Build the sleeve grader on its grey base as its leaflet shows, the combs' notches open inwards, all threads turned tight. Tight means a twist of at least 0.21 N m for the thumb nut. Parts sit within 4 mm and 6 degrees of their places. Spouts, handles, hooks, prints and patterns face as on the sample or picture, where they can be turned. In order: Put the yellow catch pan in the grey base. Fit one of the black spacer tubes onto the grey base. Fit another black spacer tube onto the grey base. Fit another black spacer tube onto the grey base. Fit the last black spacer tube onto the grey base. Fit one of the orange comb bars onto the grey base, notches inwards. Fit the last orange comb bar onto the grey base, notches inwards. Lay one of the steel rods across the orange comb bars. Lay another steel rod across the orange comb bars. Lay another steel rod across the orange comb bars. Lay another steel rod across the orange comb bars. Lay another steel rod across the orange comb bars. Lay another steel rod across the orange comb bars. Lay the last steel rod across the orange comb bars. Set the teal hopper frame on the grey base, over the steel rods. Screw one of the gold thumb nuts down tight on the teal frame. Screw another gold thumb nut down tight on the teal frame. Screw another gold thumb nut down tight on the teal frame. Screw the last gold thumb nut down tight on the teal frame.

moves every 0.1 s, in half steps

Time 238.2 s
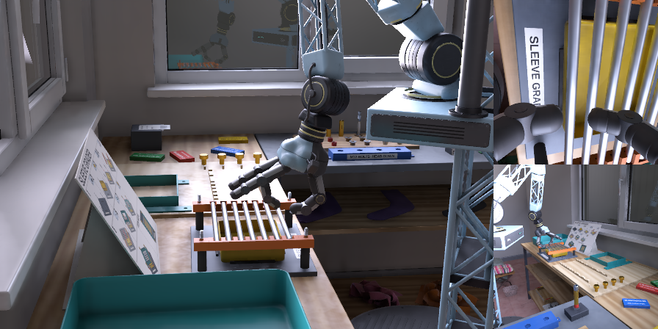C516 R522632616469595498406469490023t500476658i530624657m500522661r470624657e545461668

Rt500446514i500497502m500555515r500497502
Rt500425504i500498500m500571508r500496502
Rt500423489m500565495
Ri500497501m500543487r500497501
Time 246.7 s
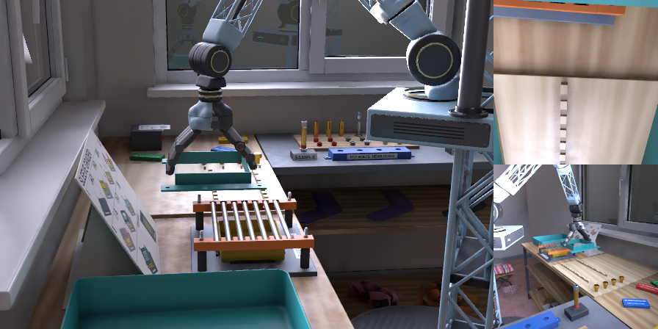C516 R478622667499600501401499488152t500392665i530605668m500605668r470606668e538463711

R550500394
R547500392
R549498392
R549498392
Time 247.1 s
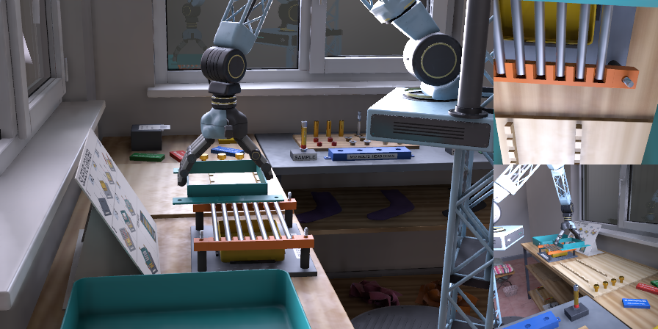C516 R488622645500600501401500489152t500392665i530605668m500605668r470606668e539461696

R550498394
R548498394e503502438
R546498395e503504438
R543500403e505506442
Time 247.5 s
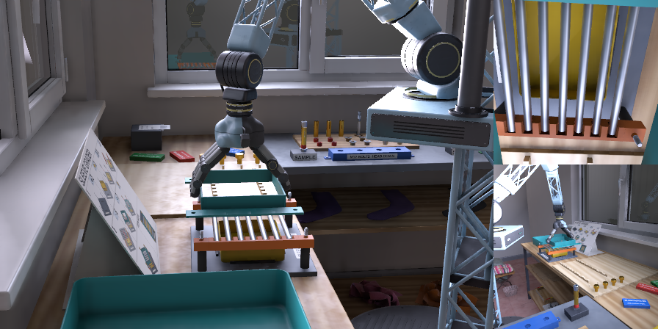C516 R497622624500600500401500489152t500392665i530605668m500605668r470606668e540461683

R538502418500500500500e505508448
R526506446
R513514473
R503514492
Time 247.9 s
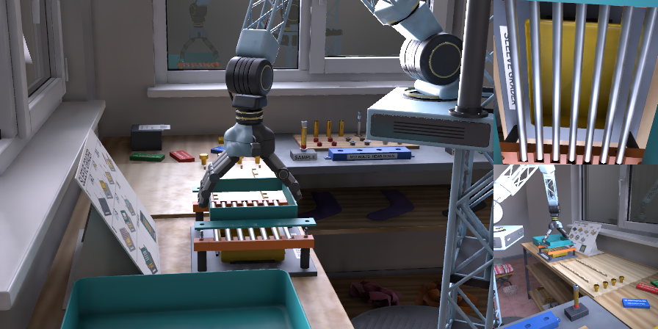C516 R502624614500600501401500490152t500392665i530605668m500605668r470606668e541463674

R500508500
hold
hold
R499500503498502501500
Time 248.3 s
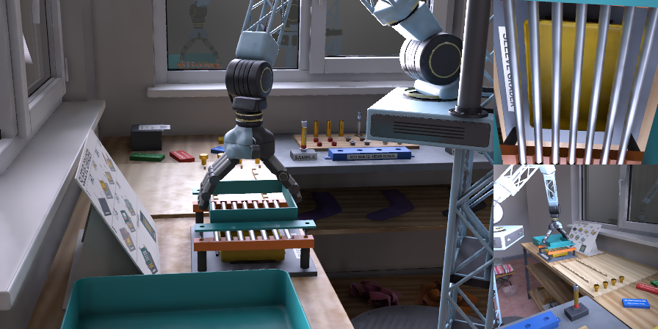C516 R502625614500600500401500490152t500392665i530605668m500605668r470606668e540464674

R499504503
R500508504500502500500
R499510503
R499510503
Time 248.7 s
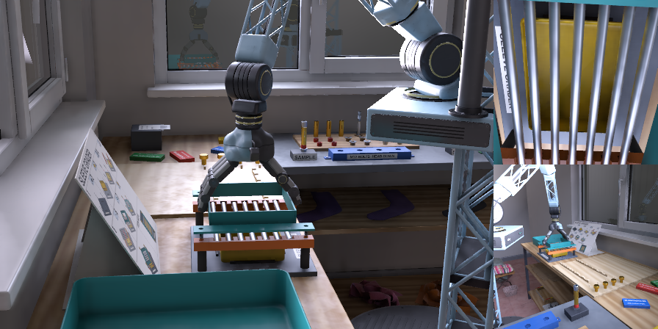C516 R502627614500600500400500491152t500392665i530605668m500605668r470606668e539465673

R501510502
R503512501
R502512499
R500510500
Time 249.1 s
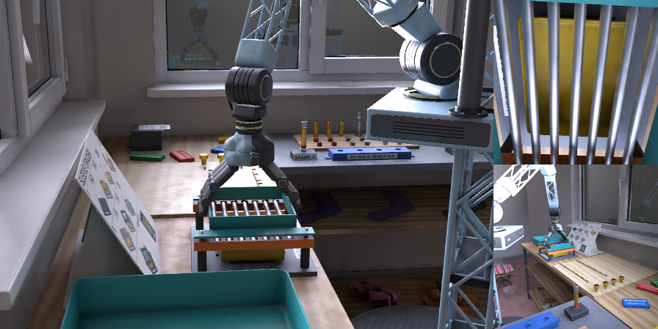C516 R502629614500600500400500491152t500392665i530605668m500605668r470606668e538466672

R500510500
R500510500
R500510500
R500510500
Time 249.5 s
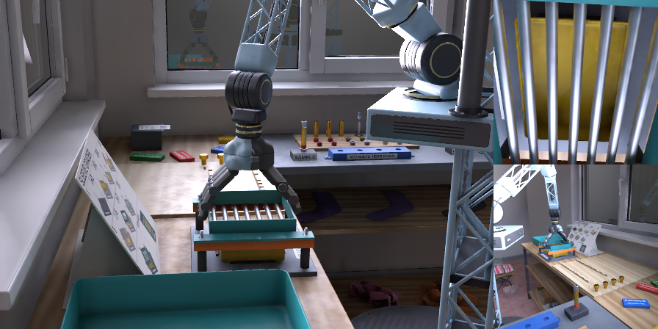C516 R502632614500600500400500491152t500392665i530605668m500605668r470606668e537468671

R501510502
R500498500
hold
hold
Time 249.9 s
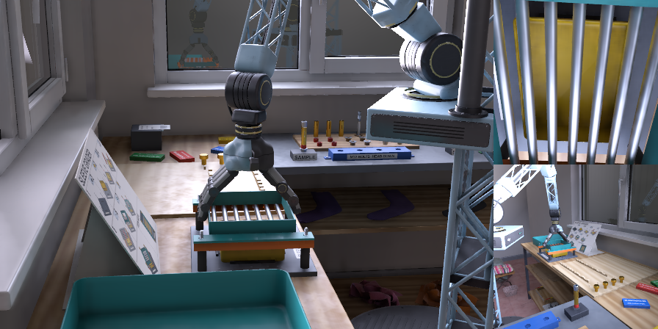C516 R502632614500600500400500491152t500392665i530605668m500605668r470606668e537468671

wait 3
Rt500513507i500493504
R501500502t500506504i500497502m500497502r500496503
Rt500499500i500501500m500501500r500501500
hold
Rt500500499i500500499m500500499r500500499
Rt500500499i500500499m500500499r500500499
Rt500499498i500501498m500501498r500501498
Rt500495495i500507495m500507495r500506495
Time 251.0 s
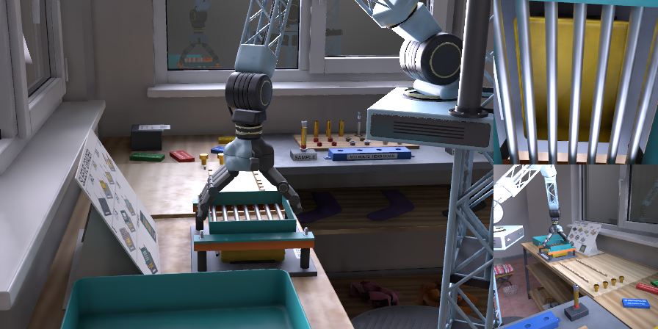C516 R502632615500600500400500491152t500389663i530608666m500608666r470608666e537468671

Rt500490492i500511494m500511494r500511493
Rt500492493
hold
Rt500498498
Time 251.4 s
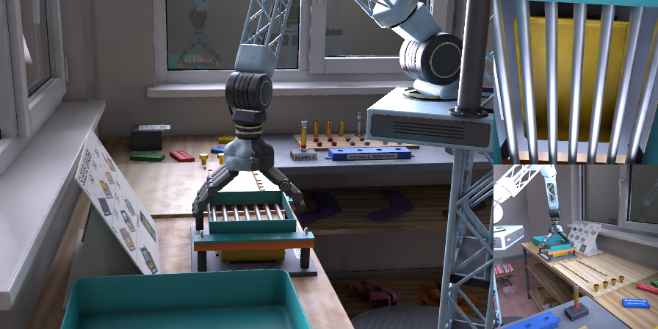C516 R502632615500600500400500491152t500381656i530618660m500618660r470618660e537468671

hold
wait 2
R500492500
R500482500
R500466500
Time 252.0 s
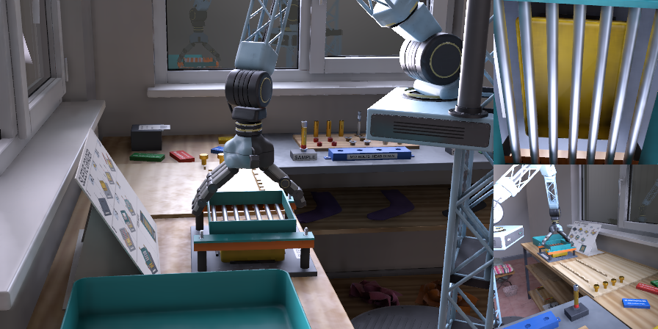C516 R502630615500600500400500491152t500380656i530618660m500618660r470618660e538467672

R500450500
R500448500
R502458499
R500476500
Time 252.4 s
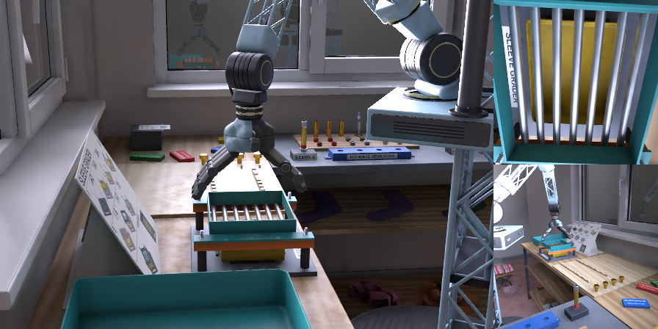C516 R502621614500600500400500491152t500380656i530618660m500618660r470618660e542462675

hold
hold
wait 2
Rt500504504i500501499m500496503r500502499
Rt500513512i500503499m500486510r500504498
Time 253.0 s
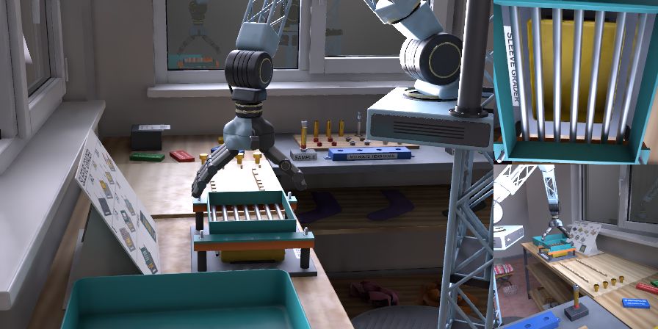C516 R502620614500600500400500491152t500381656i530618660m500618660r470618660e543461675

Rt500522517i500501501m500478515r500502500
Rt500525517i500504498m500477514r500504498
Rt500518511i500503498m500483509
Rt500510506
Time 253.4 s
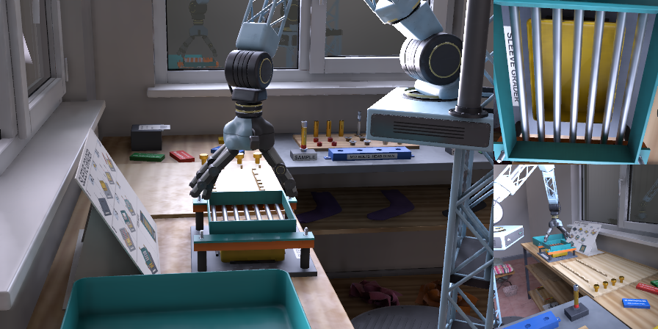C516 R502620614500600500400500491152t500403673i530623658m500594676r470624657e543461675

hold
Ri500501499m500499501
R500498504t500503501m500497501
R500492517500502500500t500506500m500493500
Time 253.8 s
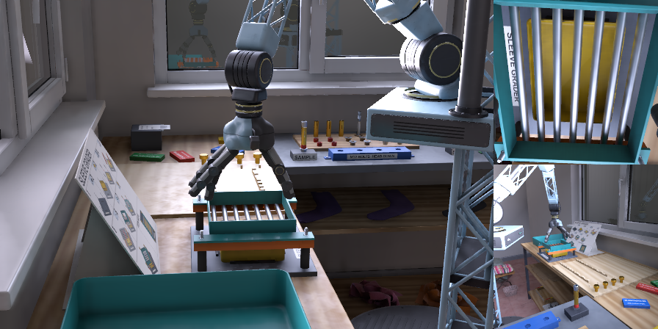C516 R502620615500600500400500491152t500408676i530624657m500590678r470624657e543461676

R502490538500504500500t500509500m500490500
R503494572500508500500t500510500m500490500
R504504606500510500500t500510500m500490500
R503508630500512500500t500509500m500490500
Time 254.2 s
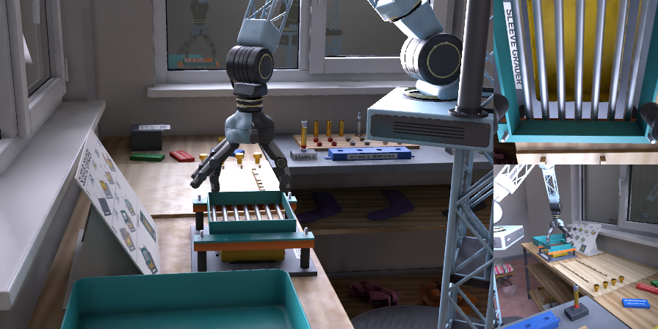C516 R502619628500600500400500495135t500419677i530625657m500577678r470624657e546457682

R505510640500514500500t500507499m500489499e514480572
R507510644500516500500t500506499m500489500
R505512645502516499500t500506499m500489500
R505512645502514499500t500507499m500489500
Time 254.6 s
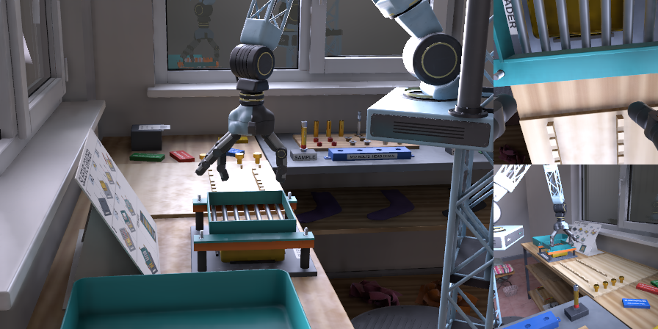C516 R503621656499600500400499506114t500427676i530625657m500564678r470624657e549453697

R505512645502514499500t500508500m500488500
R505510645500514500500t500509500m500488500
R505510645500516500500t500509500m500488500
R504512643502516499500t500509500m500488500e513502581
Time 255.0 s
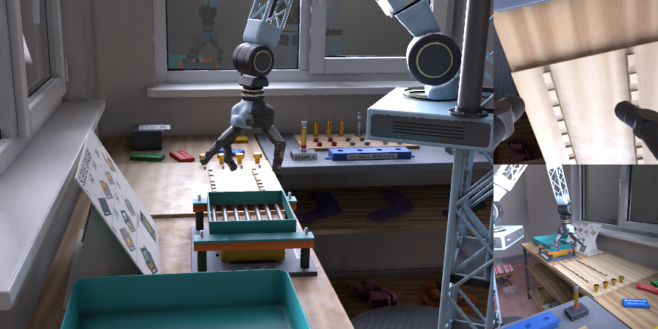C516 R504624686500600500401500516091t500436676i530625657m500550678r470624657e552452711

R504512643502514499500t500509500m500488500e514504583
R505512645500514500500t500510500m500488500e515506580
R505510645500514500500t500510500m500488500e516506578
R505512645502516499500t500510500m500495500e517510579
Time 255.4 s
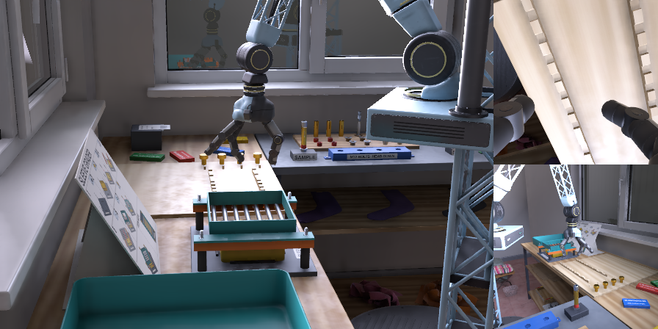C516 R505626715500600500403500526066t500446676i530625657m500536678r470624657e555453729

R504512643502516499500t500510500m500495500
R504510643502516499500t500511500m500497500
R504510643500514500500t500512500
R505512645501514502500t500512500
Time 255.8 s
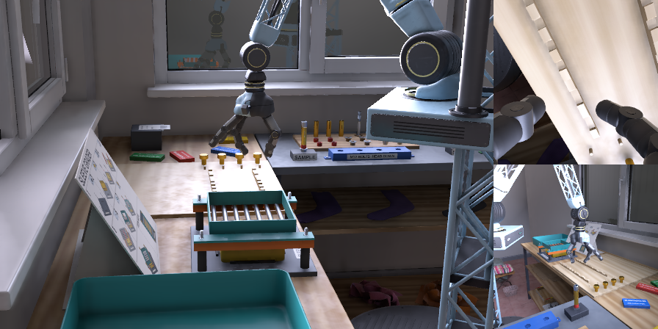C516 R506628744500600500407501536050t500458676i530625657m500531678r470624657e560457746

R505512645503514501500t500502499i500499501m500496499
R504512643502514499500t500505498i500495504m500489497r500496504
R502510639502514499500t500502500i500501500m500501500r500501500
R505514634500514500500t500502500i500501499m500500501e527534571
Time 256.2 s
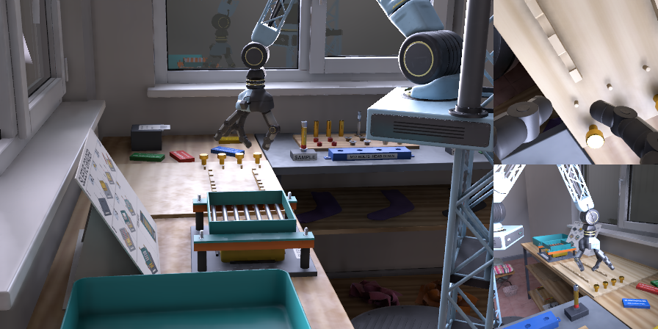C516 R507630770501600500410501544038t500464675i530622659m500525676r470623658e565462761

R503516615501512502500t500506499i500498502m500495499r500499501e521532563
R502522579503508501500t500500501i500501499m500503501r500501499e507530545
R500522543503504501500t500500501m500502500e496522523
R500516515t500500501m500506501
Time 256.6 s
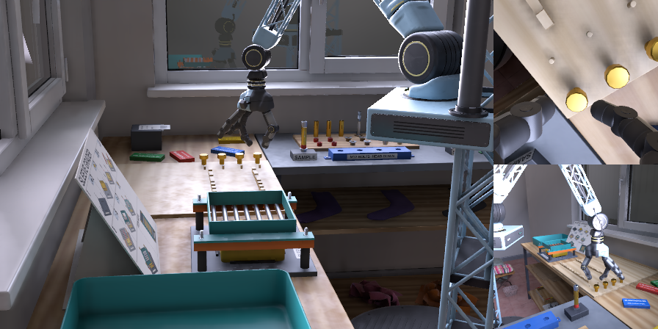C516 R507635791500600500414500551038t500466676i530623658m500527678r470623659e567469771

Rr500502498
hold
hold
hold
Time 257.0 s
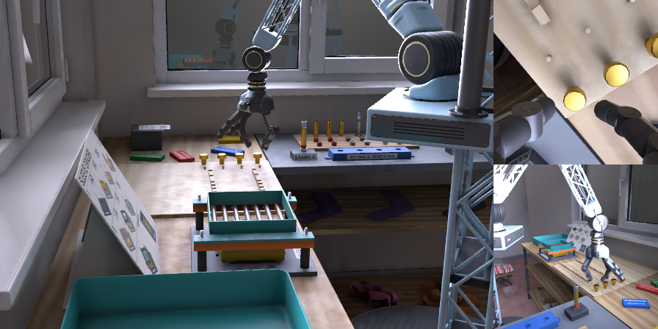C516 R507636792500600500414500551040t500467676i530625657m500530678r470623659e567469772

Rr500503497
R501508502
R504520505500502500500
R506536509
R506544509
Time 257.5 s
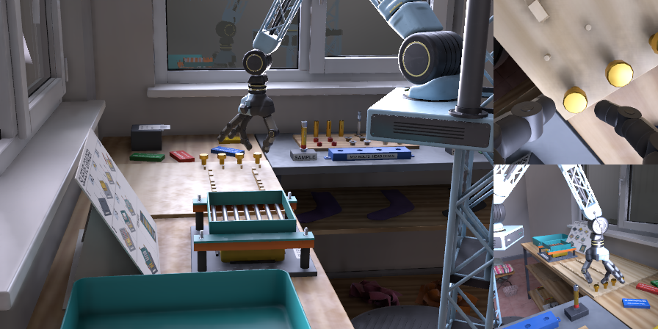C516 R508639793500600500414500551040t500467676i530625657m500530678r470622659e565471773

R505540507
R502528504
R501514502
hold
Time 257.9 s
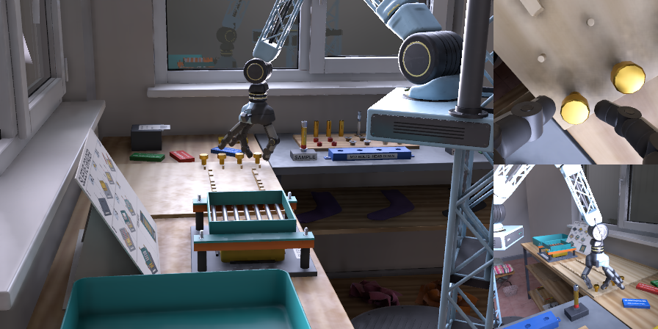C516 R508646794500600500414500551040t500467676i530625657m500530678r470622659e562476775

hold
hold
Rt500504500m500497500r500502498
Rt500507500m500494500
Rt500510500m500491500
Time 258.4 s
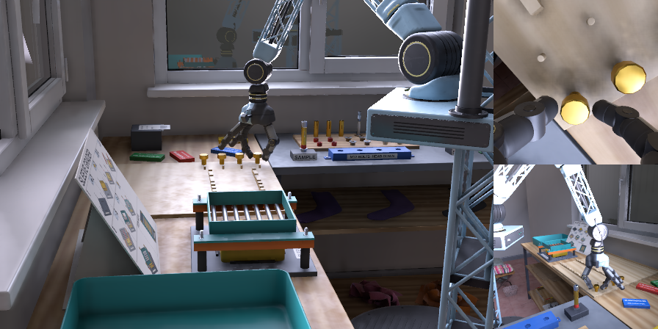C516 R509646794500600500414500551032t500471676i530625657m500526678r470622660e562476775

Rt500511500m500489500
Rt500502500m500498500
Rt500504498i500497503m500493497r500501499
Rt500508496i500493506m500485494r500497502
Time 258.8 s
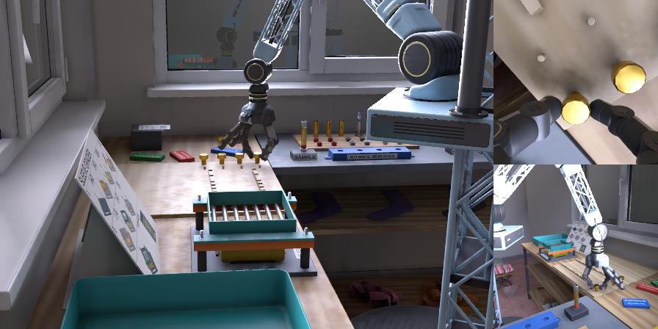C516 R509646794500600500414500551025t500474676i530623658m500523678r470621661e562475775

Rt500511495i500493506m500482493r500493505
Rt500511496i500492506r500493506
Rt500512496i500492506m500482493r500495503
Ri500492506r500498501
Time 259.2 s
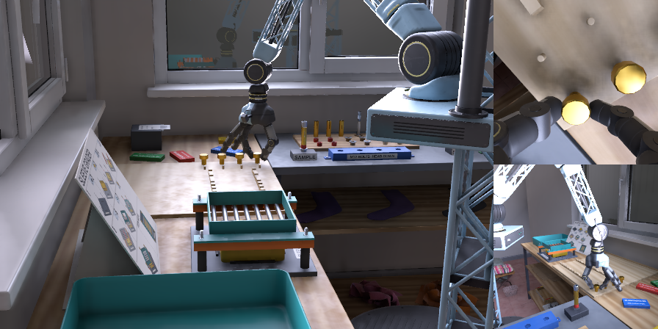C516 R509646794500600500414500551024t500475675i530614666m500522677r470610669e562476775

Ri500492505r500497502
R500490500i500492505r500493504
R500474500i500492505
R500448500i500492505r500496502
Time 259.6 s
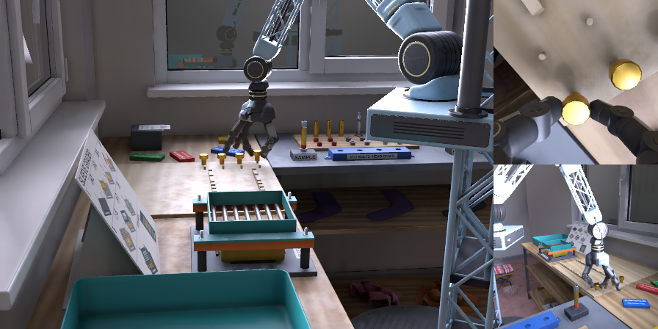C516 R508643794500600500414500551024t500475675i530604672m500522677r470603673e563474774

R501420497i500492504r500496502
R499404492r500495502
R499406481
R493422455499496498500i500496501r500496502e532450461
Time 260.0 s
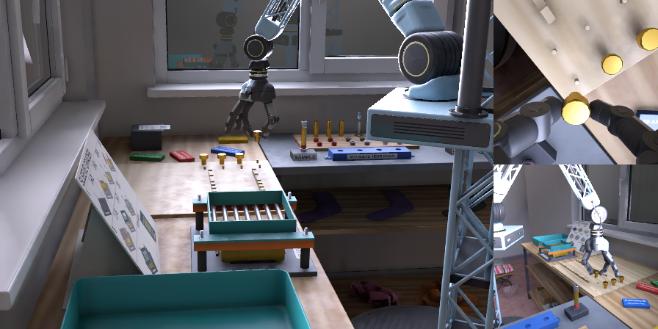C516 R508627792500600501414499551024t500475675i530597675m500522677r470599675e572463768

R487440419499492498500i500497501r500496502e517456452
R483458388500492500500
R481472374500492500500
R482482369499490498500
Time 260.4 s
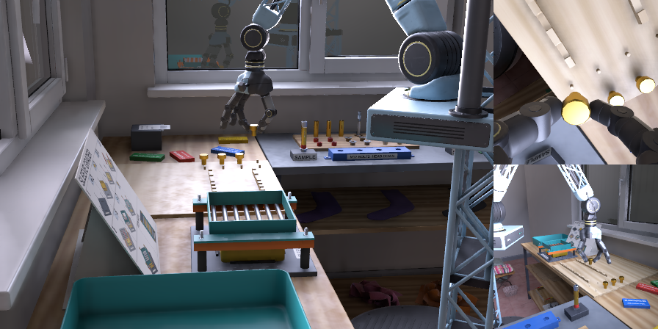C516 R505616769500600501411499546024t500475675i530595676m500522677r470595676e573455756

R480488366497490499500
R479494364498490501500
R480496361498490501500
R480498361499488498500e469492444
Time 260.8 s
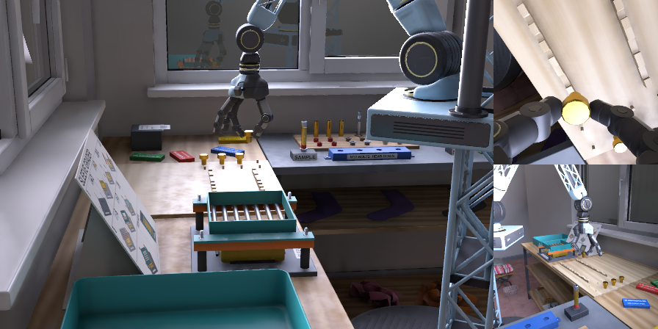C516 R501615741500600501408500539024t500475675i530595676m500522677r470595676e567451742

R480500359499488498500e467496444
R479500362500490500500e466498443
R480500361498490501500e466500438
R480498359498490501500e466502438
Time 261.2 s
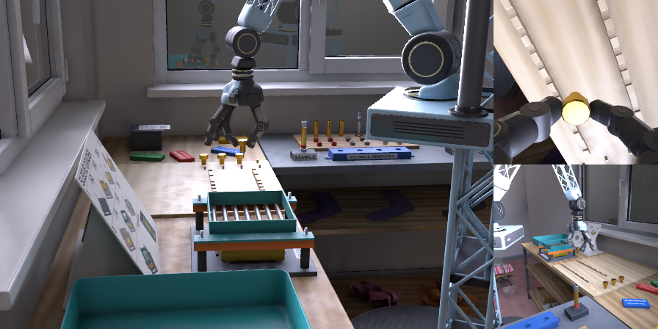C516 R497615713500600501405500532024t500475675i530595676m500522677r470595676e560450730

R480500359498490501500e466506438
R478500360498490501500
R480500361498488501500
R479498362500488500500
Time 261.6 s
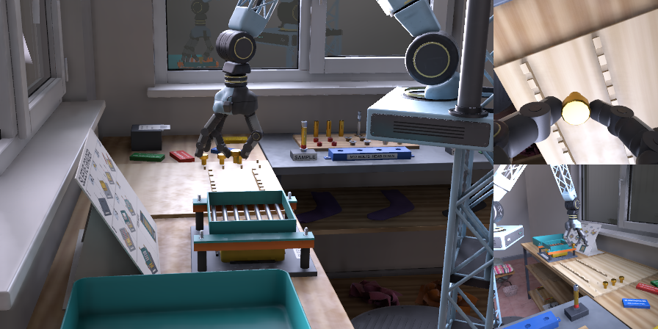C516 R492615684500600500403500525024t500475675i530595676m500522677r470595676e553452716

R480498361500490500500
R479500362498490501500
R480500361498490501500e465524441
R479500362498490501500
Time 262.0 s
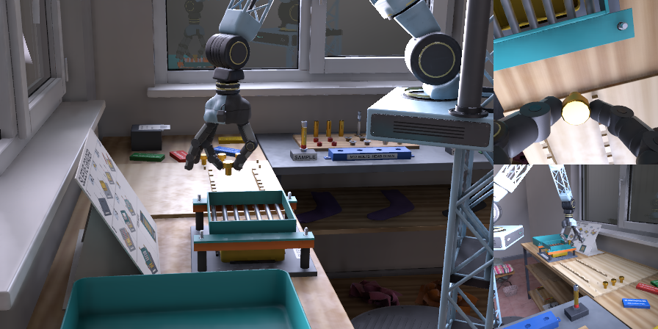C516 R488615656500600501402500518024t500475675i530595676m500522677r470595676e546455702

R480500359498488501500
R480498359498488501500
R480498361500490500500
R479500362500490500500e468540431
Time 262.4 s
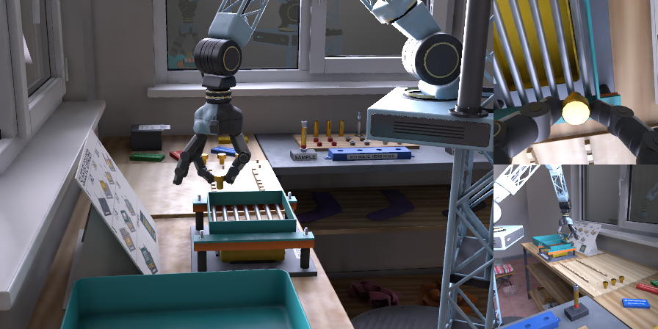C516 R484615627500600501401500511024t500475675i530595676m500522677r470595676e539462688

R479500362498490501500e468544431
R480500361498490501500e470546430
R480498359498490501500
R482502365498490501500
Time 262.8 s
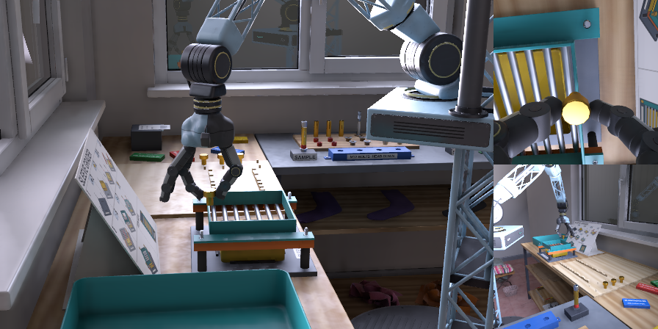C516 R480615603501600501400501505024t500475675i530595676m500522677r470595676e533472673

R481506378499490503500
R486512406499492503500
R491520441
R495520472498498501500
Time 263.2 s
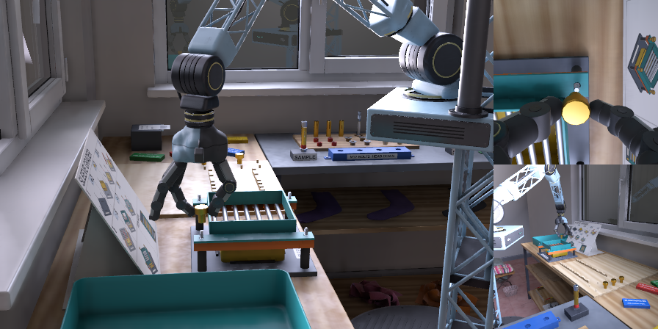C516 R477618582500600501400500499024t500475675i530595676m500522677r470595676e529481660

hold
hold
hold
hold
R501500502
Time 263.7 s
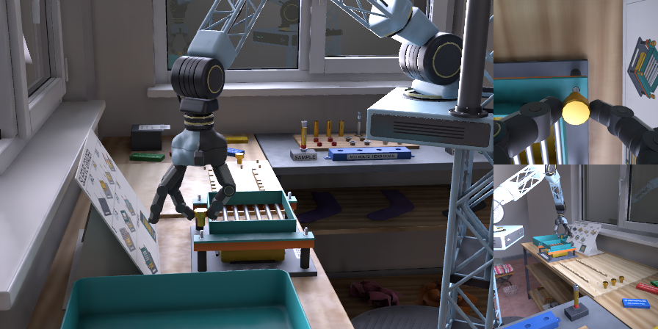C516 R477620581500600500400500499024t500475675i530595676m500522677r470595676e529482660

R501504502501500502500
R502508504
R502510504500500504500
R500510506500500504500
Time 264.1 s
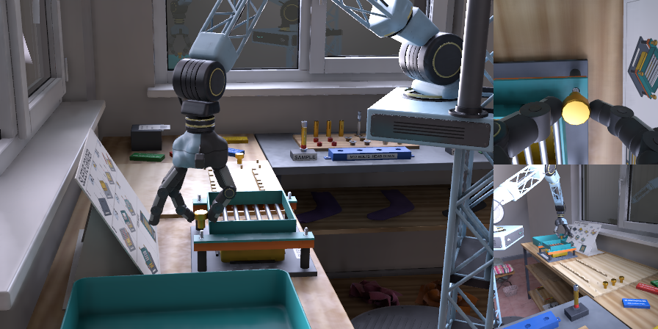C516 R477621582499600500400499499024t500475675i530595676m500522677r470595676e529482659

R500510504
R500510500
R500512500
R500510500
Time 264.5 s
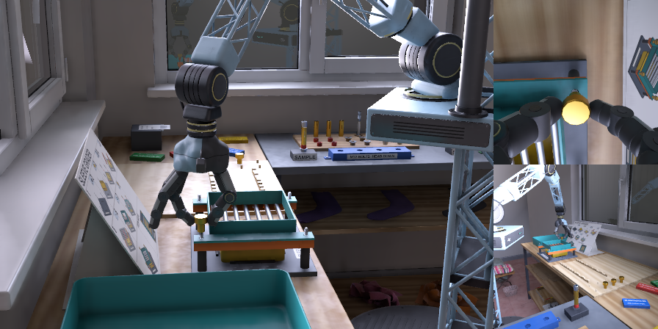C516 R477623582498600500400498499024t500475675i530595676m500522677r470595676e529483658

R501510502e492510501
R501512502
R501512502
R500510500
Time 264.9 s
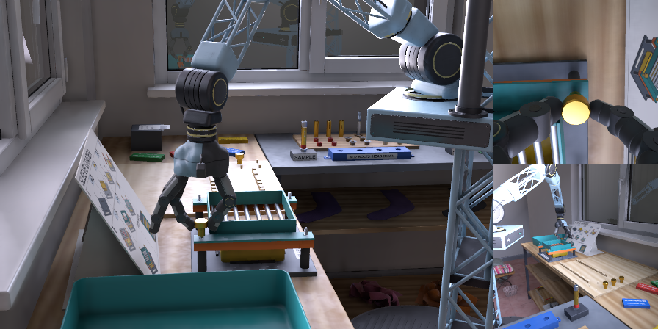C516 R477626582498600500400498499024t500475675i530595676m500522677r470595676e528484658

R500498500
hold
hold
hold
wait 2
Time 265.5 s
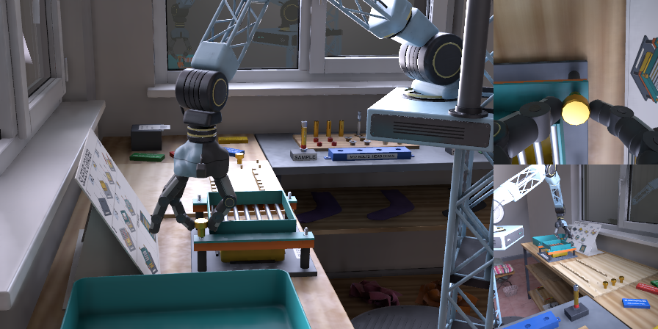C516 R477626582498600500400498499024t500475675i530595676m500522677r470595676e528484658

R500498500500540500500
R500498500498582501500
R500498500498602501500
R501498502498604501500
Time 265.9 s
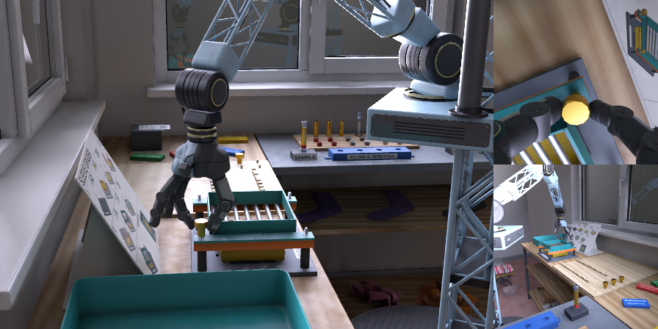C516 R477626582498600500409498542024t500475675i530595676m500522677r470595676e532482653

R500498500498606501500e529488465
R500498500499606503500
R499498503499584503500
R499498503498544501500
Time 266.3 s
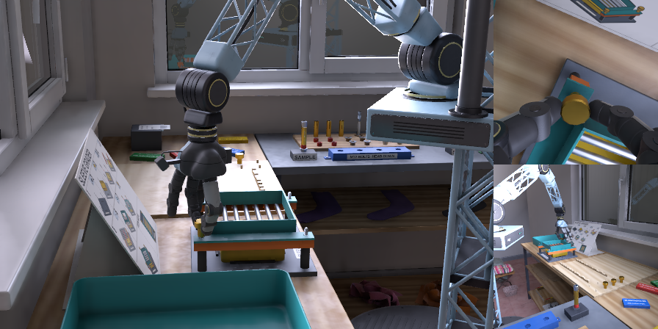C516 R477626582498600501458498591024t500475675i530595676m500522677r470595676e538480646

R499498503500514500500
hold
hold
R498500501499498498500t500509497m500487495
